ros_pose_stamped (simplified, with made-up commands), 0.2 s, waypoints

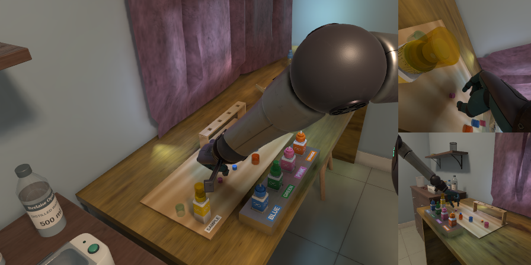R 560 86 56, -1 -49 -87, 100 -2 1, 14, tips 15 26 124, 15 68 126, 6 43 73, -10 40 66, -21 39 60. Base. Camera 157 647 635, 54 -65 -54, -81 -59 -9
pose: {position: {x: 0.5600, y: 0.0861, z: 0.0561}, orientation: {x: 0.692, y: 0.676, z: -0.179, w: 0.179}}
gripper: {position: 0.0139}
thumb: {thumb_x: 0.0151, thumb_y: 0.0264, thumb_z: 0.1244}
index: {index_x: 0.0149, index_y: 0.0677, index_z: 0.1257}
middle: {middle_x: 0.0059, middle_y: 0.0429, middle_z: 0.0735}
ring: {ring_x: -0.0099, ring_y: 0.0403, ring_z: 0.0658}
little: {little_x: -0.0210, little_y: 0.0389, little_z: 0.0598}
base: {forward: 0.0000, left: 0.0000, turn_left: 0.000}

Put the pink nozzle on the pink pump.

pose: {position: {x: 0.5612, y: 0.0842, z: 0.0620}, orientation: {x: 0.779, y: 0.618, z: -0.078, w: 0.065}}
gripper: {position: 0.0138}
thumb: {thumb_x: 0.0150, thumb_y: 0.0265, thumb_z: 0.1245}
index: {index_x: 0.0147, index_y: 0.0671, index_z: 0.1257}
middle: {middle_x: 0.0058, middle_y: 0.0431, middle_z: 0.0738}
ring: {ring_x: -0.0100, ring_y: 0.0404, ring_z: 0.0654}
little: {little_x: -0.0206, little_y: 0.0389, little_z: 0.0598}
base: {forward: 0.0001, left: -0.0001, turn_left: 0.000}
